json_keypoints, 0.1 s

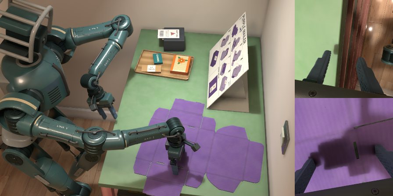R 653 -164 16, 11 -1 -99, -14 -99 0, 107. L 318 26 31, 33 -6 -94, -93 13 -34, 46. Base. Camera 713 -1127 1391, -13 68 -72, 99 15 -3
{"right": {"points": [639.9, -162.7, 135.1, 661.9, -101.4, 15.9, 643.5, -227.1, 15.7]}, "left": {"points": [278.0, 33.5, 143.6, 287.3, 30.7, 19.4, 349.1, 22.2, 42.0]}, "base": [0.0, 0.0, 0.000]}

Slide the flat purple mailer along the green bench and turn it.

{"right": {"points": [633.4, -162.2, 130.1, 655.3, -99.9, 11.5, 637.0, -225.6, 10.1]}, "left": {"points": [279.1, 33.2, 143.7, 288.2, 30.5, 19.6, 350.1, 22.0, 42.0]}, "base": [-0.1, 0.0, 0.000]}
